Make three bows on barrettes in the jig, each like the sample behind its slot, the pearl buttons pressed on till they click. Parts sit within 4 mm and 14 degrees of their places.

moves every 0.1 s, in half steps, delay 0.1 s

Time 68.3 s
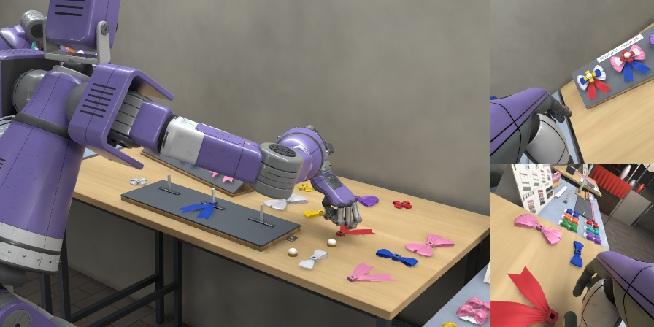C518 R563664626507600505565499424013t517527607i518567608m506544575r490540566e519610572 L380609733500600500439500421096t515512623i521394624m504394625r487393622e312608692

R502506508
R505514516
R505520520502498499500
R502524520
R501526513
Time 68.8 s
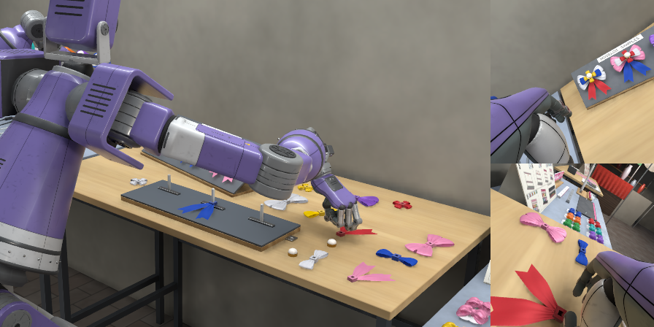C518 R564667629507600506566500425013t517527607i518567608m506544575r490540566e519612575 L380609733500600500439500421096t515512623i521394624m504394625r487393622e312608692

R501524506
R501520502
R500514500
R500508500
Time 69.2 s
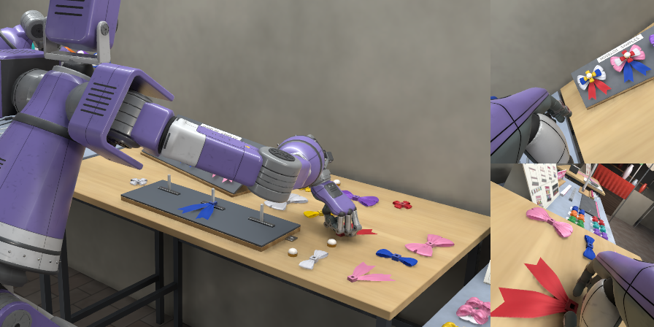C518 R564671630507600506566500424013t517527607i518567608m506544575r490540566e519614576 L380609733500600500439500421096t515512623i521394624m504394625r487393622e312608692

hold
hold
Rt500503500i500497500
Rt500505500i500495500
Ri500495500
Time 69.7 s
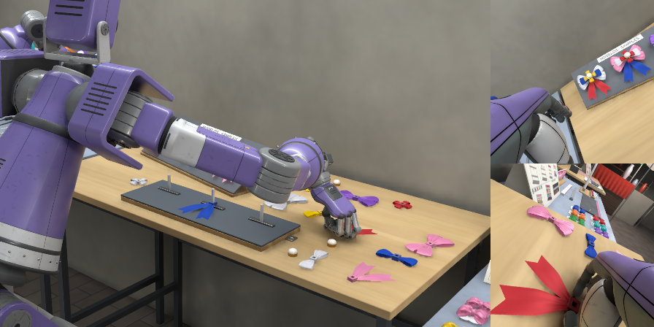C518 R564672630507600506566500425011t517528607i518566608m506544575r490540566e519614577 L380609733500600500439500421096t515512623i521394624m504394625r487393622e312608692

Ri500495500
Ri500495500
Rt500501500i501495500
Rt500498499i500499499
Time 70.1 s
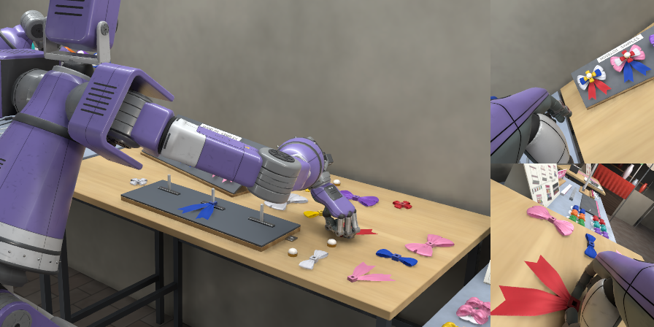C518 R564672630507600506566500425005t517532607i518561608m506544574r490540566e519614577 L380609733500600500439500421096t515512623i521394624m504394625r487393622e312608692

Rm500500499
Rr500500499
Rt500501500i500498500m500500498
hold
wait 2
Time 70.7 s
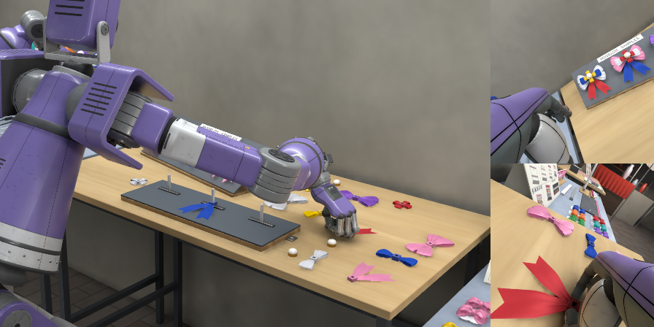C518 R564672630507600506566500425006t517531606i518560608m506544572r490540565e519614577 L380609733500600500439500421096t515512623i521394624m504394625r487393622e312608692

hold
R498488501
R497472502501498502500
R491452505500492500500
R484438508500484500500e507472484
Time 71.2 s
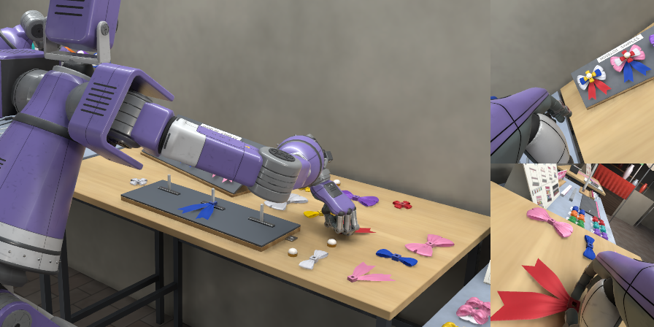C518 R564668631507600506567500425006t517531606i518559608m506544572r490540565e519612575 L380609733500600500439500421096t515512623i521394624m504394625r487393622e312608692

R468432517500472500500e507468477
R453434526500458500500e505470474
R436444534502446499500
R428452539502438499500
